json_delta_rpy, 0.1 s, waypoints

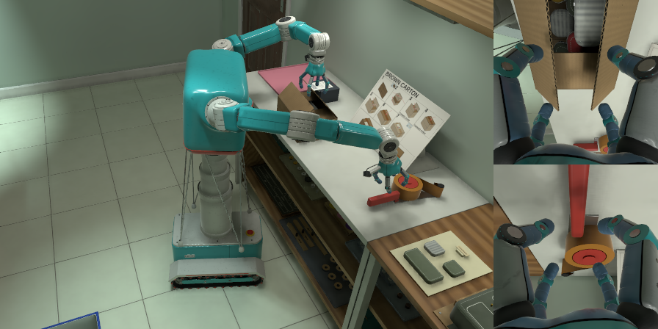R 643 -447 107, 34 10 -94, 43 87 24, 66, tips 0 -39 124, 40 0 123, 0 40 124, -40 0 123. L 440 69 213, 0 0 -100, 50 86 0, 90, tips 0 51 123, 52 0 123, 0 -52 123, -52 0 123. Base. Camera 20 -1609 1112, 6 79 -61, 100 -6 2

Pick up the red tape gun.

{"right": {"position": {"x": 8.8, "y": 3.8, "z": -54.5}, "thumb": {"thumb_x": 0.0, "thumb_y": -0.1, "thumb_z": 0.0}, "index": {"index_x": 0.1, "index_y": 0.0, "index_z": -0.1}, "middle": {"middle_x": 0.0, "middle_y": 0.1, "middle_z": -0.1}, "ring": {"ring_x": -0.1, "ring_y": 0.0, "ring_z": -0.1}}, "left": {"position": {"x": 0.0, "y": 0.0, "z": -0.1}, "rotation": {"roll": -0.1, "pitch": -0.1, "yaw": -0.8}, "thumb": {"thumb_x": 0.0, "thumb_y": -0.3, "thumb_z": 0.0}, "index": {"index_x": 0.3, "index_y": 0.0, "index_z": 0.3}, "middle": {"middle_x": 0.0, "middle_y": 0.1, "middle_z": 0.0}, "ring": {"ring_x": 0.2, "ring_y": 0.0, "ring_z": -0.2}}, "base": {"forward": 0.5, "left": 0.0, "turn_left": 0.0}}
